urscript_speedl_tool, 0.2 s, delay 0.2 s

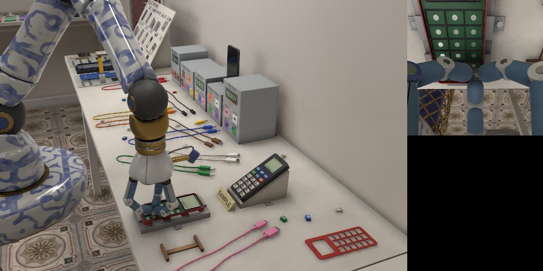R -103 530 698, 0 100 -1, -14 -1 -99, 8, tips 0 -12 132, 10 6 132, -10 6 132. Base. Camera 567, 0 45 89, 100 0 0

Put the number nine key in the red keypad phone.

speedl(in_tool([-0.001, -0.005, 0.024, 0.00, 0.00, 0.00]), a=5)
rq_move(255)
set_thumb([0.000, 0.000, 0.000])
set_index([0.000, 0.000, 0.000])
set_middle([0.000, 0.000, 0.000])
set_base([0.000, 0.000, 0.00])
